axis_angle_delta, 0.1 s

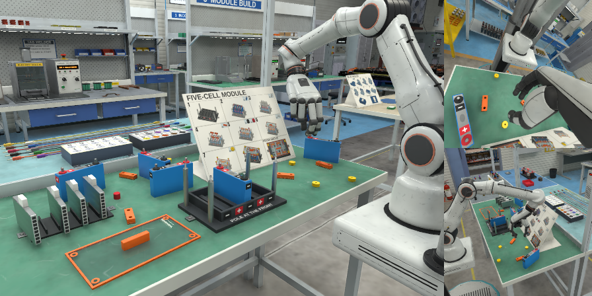R 527 -113 155, 2 -7 -100, -90 44 -5, 44, tips 21 34 176, 34 99 177, 9 99 178, -14 57 94, -30 55 84. Base. Camera -236 820 438, 77 -56 -30, -58 -81 1

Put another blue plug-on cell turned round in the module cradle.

position: 0.6 -3.3 -0.2; rotation: 0.07 0.00 -1.00 9.5; gripper: 4.3; thumb: 0.0 0.0 0.0; index: 0.0 0.0 0.0; middle: 0.0 0.0 0.0; ring: 0.0 0.0 0.0; little: 0.0 0.0 0.0
base: 0.0 0.0 0.0
